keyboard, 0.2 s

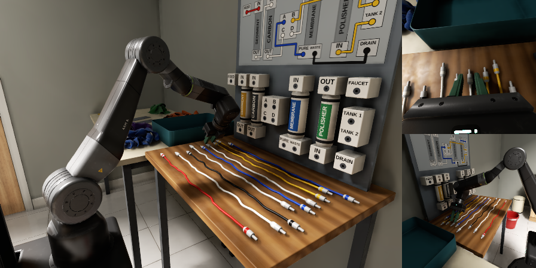R 36 334 1012, -32 77 56, 87 0 49, 26. Base. Camera 1171, 0 29 96, 100 1 0

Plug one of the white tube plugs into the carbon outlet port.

> d1 f16
